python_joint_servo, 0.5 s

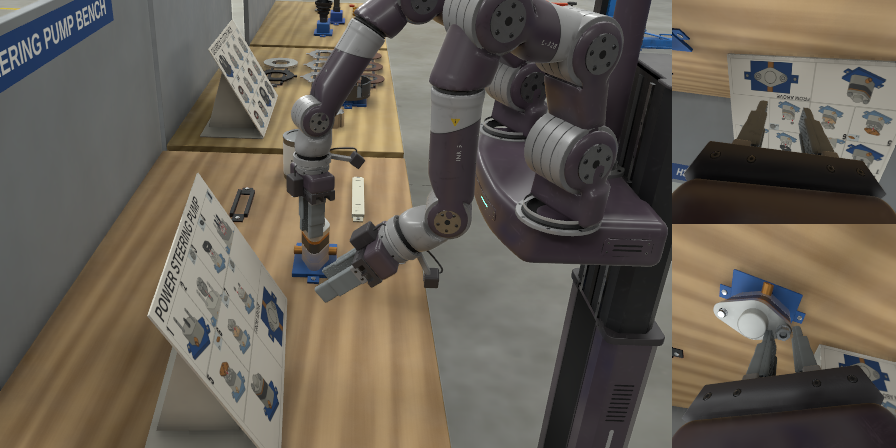R joints -23 34 29 82 0 35 -7, 457 -19 103, 0 0 -100, -50 87 0, 25. L joints 25 9 51 122 -34 -51 -1, 414 247 148, 75 -13 -65, 17 99 0, 45. Torso joints 869. Base. Camera 394 1160 729, 1 -89 -46, -100 -3 2
right.servo_j([-0.404, 0.596, 0.507, 1.431, 0.001, 0.602, -0.118])
right.gripper.move(0.025)
left.servo_j([0.437, 0.150, 0.886, 2.138, -0.594, -0.892, -0.021])
left.gripper.move(0.045)
torso.move(0.869)
base.move(0.000, 0.000, 0.000)

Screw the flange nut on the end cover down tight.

right.servo_j([-0.411, 0.585, 0.516, 1.442, 0.003, 0.586, -0.628])
right.gripper.move(0.022)
